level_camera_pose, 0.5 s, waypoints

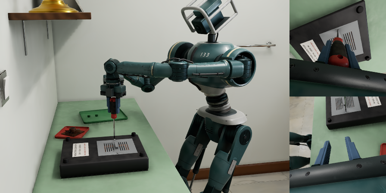R -159 428 1735, 20 65 -74, -97 -1 -26, 36. L -149 445 1480, 0 100 0, 92 0 -38, 31. Base. Camera 659, 0 25 97, 100 1 0
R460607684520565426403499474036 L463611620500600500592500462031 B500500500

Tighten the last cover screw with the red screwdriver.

L463611620500600500572500570000
